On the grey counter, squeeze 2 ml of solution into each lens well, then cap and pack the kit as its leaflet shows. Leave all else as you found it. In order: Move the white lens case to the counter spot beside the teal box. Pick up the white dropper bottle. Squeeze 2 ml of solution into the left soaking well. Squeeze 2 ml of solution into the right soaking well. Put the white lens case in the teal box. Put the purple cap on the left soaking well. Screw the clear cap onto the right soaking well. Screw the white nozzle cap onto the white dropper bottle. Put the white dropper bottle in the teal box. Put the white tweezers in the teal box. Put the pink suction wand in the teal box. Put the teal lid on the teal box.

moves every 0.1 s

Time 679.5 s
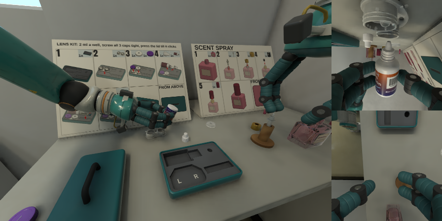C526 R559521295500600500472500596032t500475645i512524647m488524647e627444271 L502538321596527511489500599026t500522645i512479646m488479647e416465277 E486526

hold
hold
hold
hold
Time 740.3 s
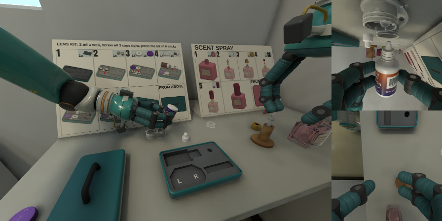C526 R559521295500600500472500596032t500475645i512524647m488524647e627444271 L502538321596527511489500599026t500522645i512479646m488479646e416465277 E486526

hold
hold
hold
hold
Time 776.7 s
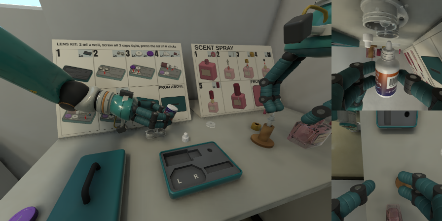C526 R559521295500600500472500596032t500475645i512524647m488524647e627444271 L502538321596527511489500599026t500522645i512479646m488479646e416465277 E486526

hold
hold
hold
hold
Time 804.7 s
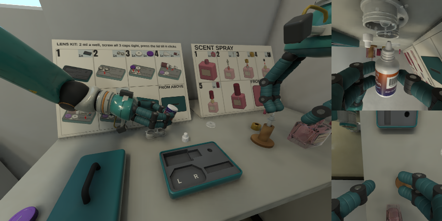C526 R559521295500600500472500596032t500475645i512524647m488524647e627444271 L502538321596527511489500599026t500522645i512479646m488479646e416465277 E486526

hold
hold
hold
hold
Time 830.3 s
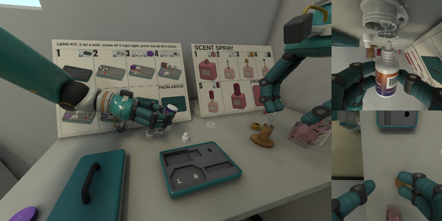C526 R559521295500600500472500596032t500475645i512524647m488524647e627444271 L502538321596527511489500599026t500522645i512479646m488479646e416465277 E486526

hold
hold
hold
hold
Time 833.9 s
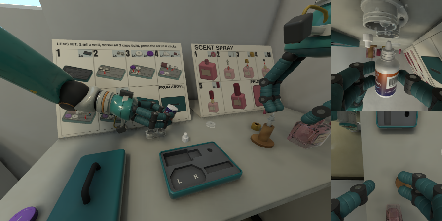C526 R559521295500600500472500596032t500475645i512524647m488524647e627444271 L502538321596527511489500599026t500521645i512479646m488479646e416465277 E486526

hold
hold
hold
hold
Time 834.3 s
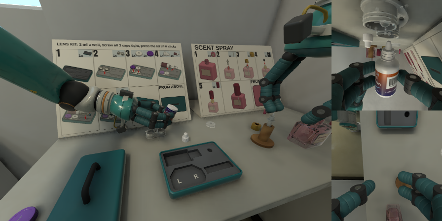C526 R559521295500600500472500596032t500475645i512524647m488524647e627444271 L502538321596527511489500599026t500521645i512479646m488479646e416465277 E486526

hold
hold
hold
hold
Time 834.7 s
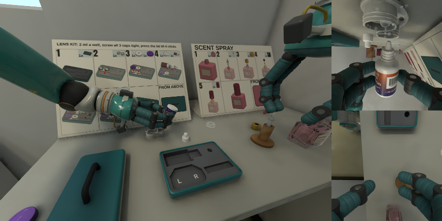C526 R559521295500600500472500596032t500475645i512524647m488524647e627444271 L502538321596527511489500599026t500521645i512479646m488479646e416465277 E486526

hold
hold
hold
hold
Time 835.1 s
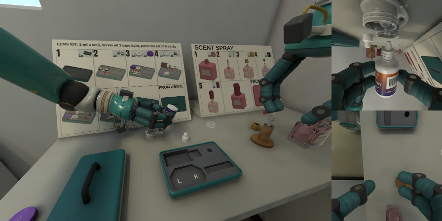C526 R559521295500600500472500596032t500475645i512524647m488524647e627444271 L502538321596527511489500599026t500521645i512479646m488479646e416465277 E486526

hold
hold
hold
hold
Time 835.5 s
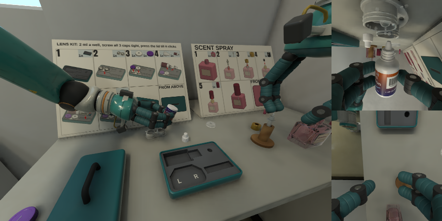C526 R559521295500600500472500596032t500475645i512524647m488524647e627444271 L502538321596527511489500599026t500521645i512479646m488479646e416465277 E486526

hold
hold
hold
hold
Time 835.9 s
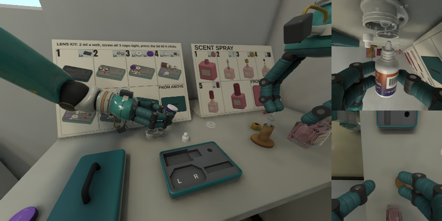C526 R559521295500600500472500596032t500475645i512524647m488524647e627444271 L502538321596527511489500599026t500521645i512479646m488479646e416465277 E486526

hold
hold
hold
hold
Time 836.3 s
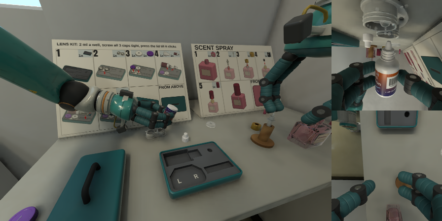C526 R559521295500600500472500596032t500475645i512524647m488524647e627444271 L502538321596527511489500599026t500521645i512479646m488479646e416465277 E486526

hold
hold
hold
hold
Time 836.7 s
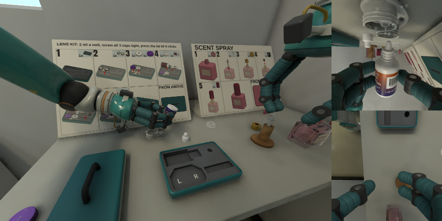C526 R559521295500600500472500596032t500475645i512524647m488524647e627444271 L502538321596527511489500599026t500521645i512479646m488479646e416465277 E486526

hold
hold
hold
hold
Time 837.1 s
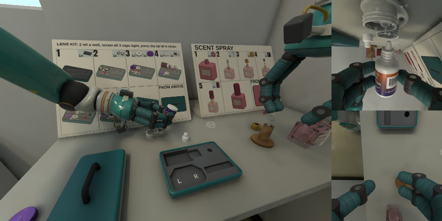C526 R559521295500600500472500596032t500475645i512524647m488524647e627444271 L502538321596527511489500599026t500521645i512479646m488479646e416465277 E486526

hold
hold
hold
hold
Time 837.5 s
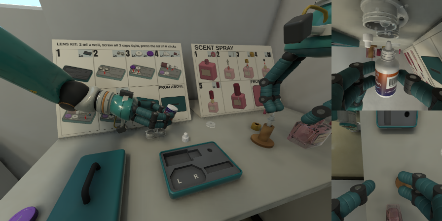C526 R559521295500600500472500596032t500475645i512524647m488524647e627444271 L502538321596527511489500599026t500521645i512479646m488479646e416465277 E486526

hold
hold
hold
hold
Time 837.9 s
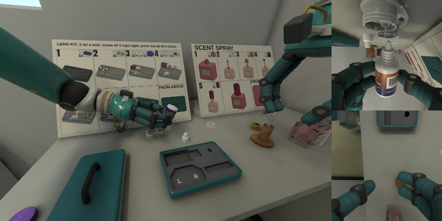C526 R559521295500600500472500596032t500475645i512524647m488524647e627444271 L502538321596527511489500599026t500521645i512479646m488479646e416465277 E486526

hold
hold
hold
hold
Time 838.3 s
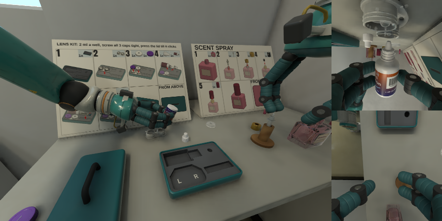C526 R559521295500600500472500596032t500475645i512524647m488524647e627444271 L502538321596527511489500599026t500521645i512479646m488479646e416465277 E486526

hold
hold
hold
hold
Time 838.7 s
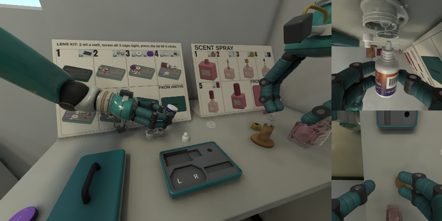C526 R559521295500600500472500596032t500475645i512524647m488524647e627444271 L502538321596527511489500599026t500521645i512479646m488479646e416465277 E486526

hold
hold
hold
hold
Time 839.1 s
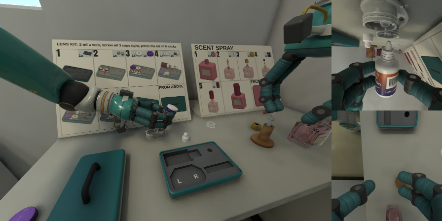C526 R559521295500600500472500596032t500475645i512524647m488524647e627444271 L502538321596527511489500599026t500521645i512479646m488479646e416465277 E486526

hold
hold
hold
hold
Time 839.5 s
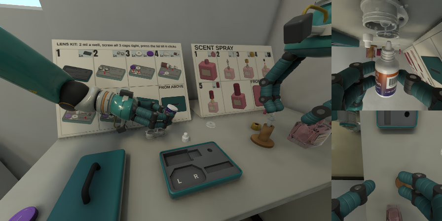C526 R559521295500600500472500596032t500475645i512524647m488524647e627444271 L502538321596527511489500599026t500521645i512479646m488479646e416465277 E486526

hold
hold
hold
hold
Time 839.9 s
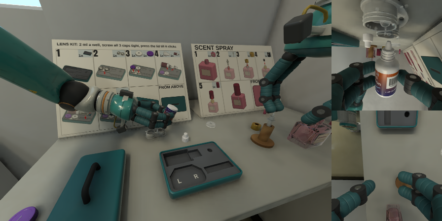C526 R559521295500600500472500596032t500475645i512524647m488524647e627444271 L502538321596527511489500599026t500521645i512479646m488479646e416465277 E486526

hold
hold
hold
hold
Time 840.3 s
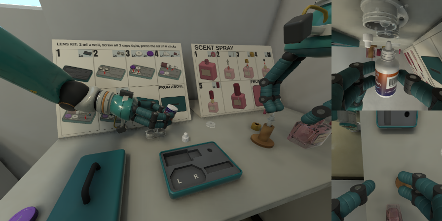C526 R559521295500600500472500596032t500475645i512524647m488524647e627444271 L502538321596527511489500599026t500521645i512479646m488479646e416465277 E486526

hold
hold
hold
hold
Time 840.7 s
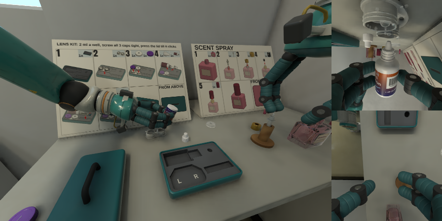C526 R559521295500600500472500596032t500475645i512524647m488524647e627444271 L502538321596527511489500599026t500521645i512479646m488479646e416465277 E486526

hold
hold
hold
hold
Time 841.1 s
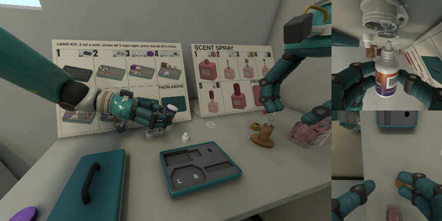C526 R559521295500600500472500596032t500475645i512524647m488524647e627444271 L502538321596527511489500599026t500521645i512479646m488479646e416465277 E486526

hold
Li500510497m500509498
hold
hold
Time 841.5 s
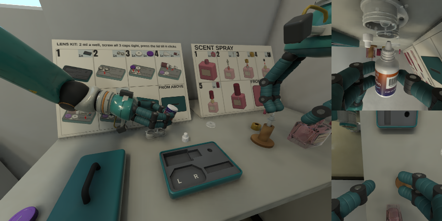C526 R559521295500600500472500596032t500475645i512524647m488524647e627444271 L502538321596527511489500599026t500521645i512479646m488478647e416465277 E486526

hold
hold
hold
hold
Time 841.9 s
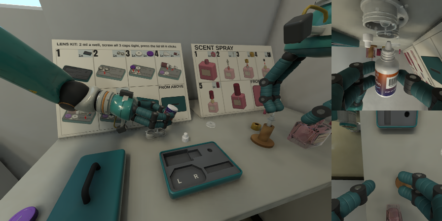C526 R559521295500600500472500596032t500475645i512524647m488524647e627444271 L502538321596527511489500599026t500521645i512479646m488478647e416465277 E486526

hold
hold
hold
hold
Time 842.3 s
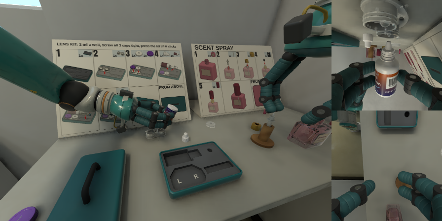C526 R559521295500600500472500596032t500475645i512524647m488524647e627444271 L502538321596527511489500599026t500521645i512479646m488478647e416465277 E486526

hold
hold
hold
hold
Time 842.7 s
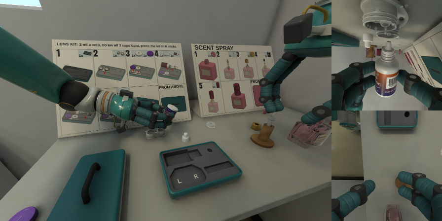C526 R559521295500600500472500596032t500475645i512524647m488524647e627444271 L502538321596527511489500599026t500521645i512479646m488478647e416465277 E486526

hold
hold
hold
hold
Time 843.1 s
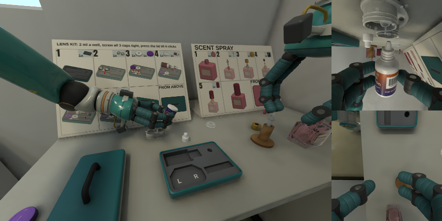C526 R559521295500600500472500596032t500475645i512524647m488524647e627444271 L502538321596527511489500599026t500521645i512479646m488478647e416465277 E486526

hold
hold
hold
hold
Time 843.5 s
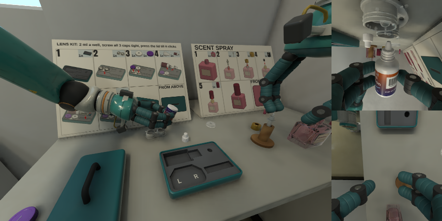C526 R559521295500600500472500596032t500475645i512524647m488524647e627444271 L502538321596527511489500599026t500521645i512479646m488478647e416465277 E486526

hold
hold
hold
hold
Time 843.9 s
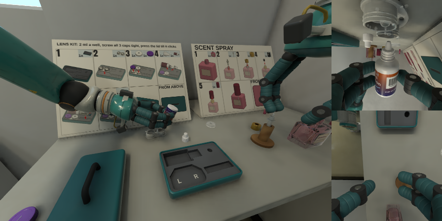C526 R559521295500600500472500596032t500475645i512524647m488524647e627444271 L502538321596527511489500599026t500521645i512479646m488478647e416465277 E486526

hold
hold
hold
hold
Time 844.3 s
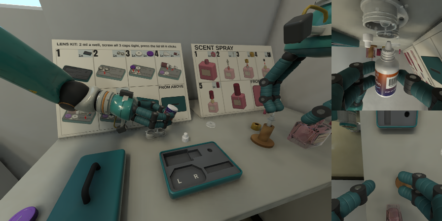C526 R559521295500600500472500596032t500475645i512524647m488524647e627444271 L502538321596527511489500599026t500521645i512479646m488478647e416465277 E486526

hold
hold
hold
hold
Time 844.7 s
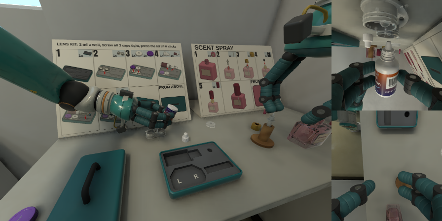C526 R559521295500600500472500596032t500475645i512524647m488524647e627444271 L502538321596527511489500599026t500521645i512479646m488478647e416465277 E486526

hold
hold
hold
hold
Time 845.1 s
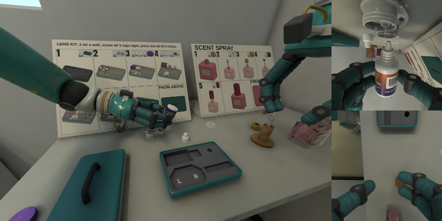C526 R559521295500600500472500596032t500475645i512524647m488524647e627444271 L502538321596527511489500599026t500521645i512479646m488478647e416465277 E486526

hold
hold
hold
hold
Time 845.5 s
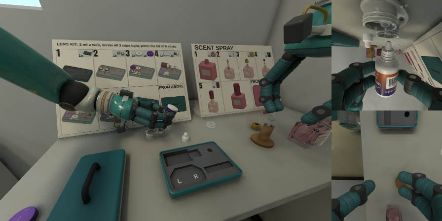C526 R559521295500600500472500596032t500475645i512524647m488524647e627444271 L502538321596527511489500599026t500521645i512479646m488478647e416465277 E486526

hold
hold
hold
hold
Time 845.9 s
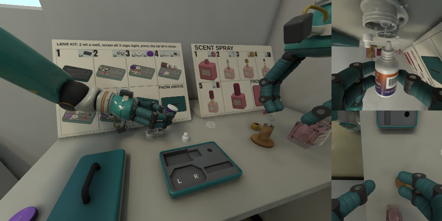C526 R559521295500600500472500596032t500475645i512524647m488524647e627444271 L502538321596527511489500599026t500521645i512479646m488478647e416465277 E486526

hold
hold
hold
hold
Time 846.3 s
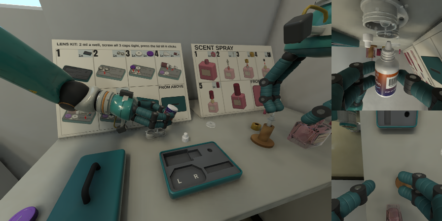C526 R559521295500600500472500596032t500475645i512524647m488524647e627444271 L502538321596527511489500599026t500521645i512479646m488478647e416465277 E486526

Lt500488496m500510497
hold
hold
hold
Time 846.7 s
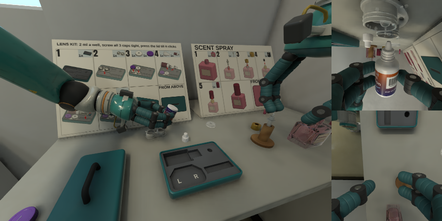C526 R559521295500600500472500596032t500475645i512524647m488524647e627444271 L502538321596527511489500599026t500521645i512479646m488478647e416465277 E486526

hold
hold
hold
hold
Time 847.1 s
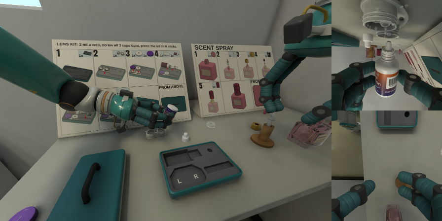C526 R559521295500600500472500596032t500475645i512524647m488524647e627444271 L502538321596527511489500599026t500521645i512479646m488478647e416465277 E486526

hold
hold
hold
hold
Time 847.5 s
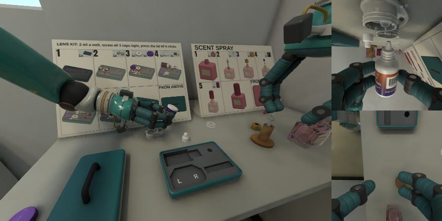C526 R559521295500600500472500596032t500475645i512524647m488524647e627444271 L502538321596527511489500599026t500521645i512479646m488478647e416465277 E486526

hold
hold
hold
hold
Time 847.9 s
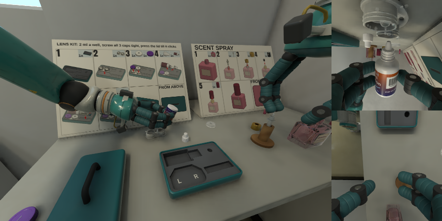C526 R559521295500600500472500596032t500475645i512524647m488524647e627444271 L502538321596527511489500599026t500521645i512479646m488478647e416465277 E486526

hold
hold
hold
hold
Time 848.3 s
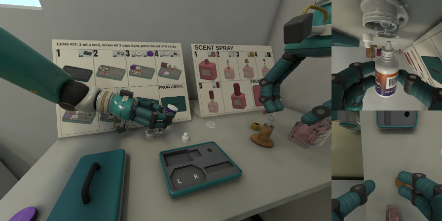C526 R559521295500600500472500596032t500475645i512524647m488524647e627444271 L502538321596527511489500599026t500521645i512479646m488478647e416465277 E486526

hold
hold
hold
hold
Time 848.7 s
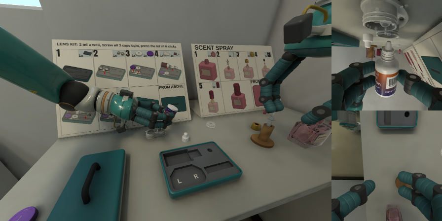C526 R559521295500600500472500596032t500475645i512524647m488524647e627444271 L502538321596527511489500599026t500521645i512479646m488478647e416465277 E486526

hold
hold
hold
hold
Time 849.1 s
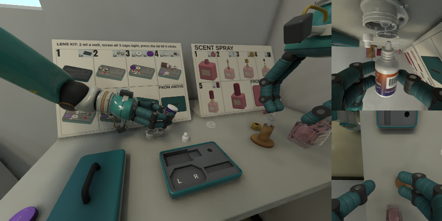C526 R559521295500600500472500596032t500475645i512524647m488524647e627444271 L502538321596527511489500599026t500521645i512479646m488478647e416465277 E486526

hold
hold
hold
hold
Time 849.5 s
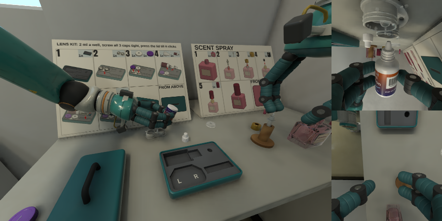C526 R559521295500600500472500596032t500475645i512524647m488524647e627444271 L502538321596527511489500599026t500521645i512479646m488478647e416465277 E486526

hold
hold
hold
hold
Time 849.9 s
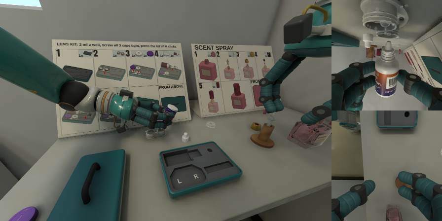C526 R559521295500600500472500596032t500475645i512524647m488524647e627444271 L502538321596527511489500599026t500521645i512479646m488478647e416465277 E486526

hold
hold
hold
hold
